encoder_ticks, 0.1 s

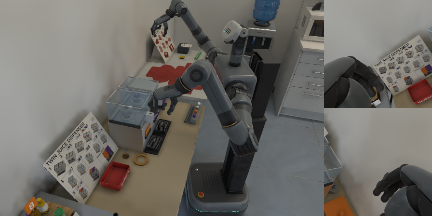R joints 14 85 39 113 94 -99 16, 452 -427 556, 8 2 -100, 98 18 9, 48, tips 17 14 124, 27 79 125, 6 79 125, -13 40 67. L joints 17 82 38 113 92 -102 16, 448 433 557, 9 -2 -100, -98 17 -9, 34, tips 16 -21 123, 26 -72 125, 6 -72 124, -13 -40 67. Torso joints 641. Base. Camera 469 1181 1115, -2 -81 -59, -100 2 1
2202,3014,2489,3329,3118,920,2231,48,17,14,124,27,79,125,6,79,125,-13,40,67,2239,2980,2483,3332,3090,883,2227,34,16,-21,123,26,-72,125,6,-72,124,-13,-40,67,641,0,0,2048

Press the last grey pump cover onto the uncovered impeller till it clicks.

2201,3013,2491,3328,3117,919,2229,48,17,14,124,27,80,125,6,78,125,-13,40,67,2240,2980,2482,3333,3090,884,2228,34,16,-21,123,26,-72,124,6,-72,124,-13,-40,66,641,0,0,2094
